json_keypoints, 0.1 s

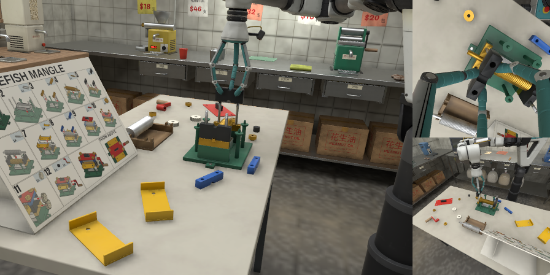R 277 -499 177, 2 3 -100, 49 87 3, 31, tips 0 -9 200, 23 16 200, -23 16 200. Base. Camera 628 553 413, -25 -91 -34, -97 24 6
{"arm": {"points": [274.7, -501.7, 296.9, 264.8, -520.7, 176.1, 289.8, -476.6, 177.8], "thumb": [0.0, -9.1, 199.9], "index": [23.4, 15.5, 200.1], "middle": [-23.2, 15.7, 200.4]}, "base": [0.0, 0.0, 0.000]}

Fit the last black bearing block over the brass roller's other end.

{"arm": {"points": [276.5, -510.5, 286.4, 269.5, -517.2, 165.4, 287.2, -486.2, 168.0], "thumb": [0.0, 16.4, 189.1], "index": [20.5, -3.9, 196.9], "middle": [-20.5, -3.8, 197.4]}, "base": [0.1, 0.0, 0.000]}
